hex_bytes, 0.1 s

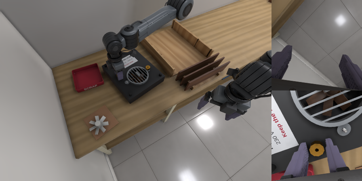R -100 555 441, 0 100 0, 45 0 -89, 36. L 299 466 190, 0 100 0, 90 0 -43, 94. Base. Camera 628, -1 85 52, 100 1 0

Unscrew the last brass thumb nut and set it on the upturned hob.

8047FE7B48007FA9259E5800800800800800800000800800800
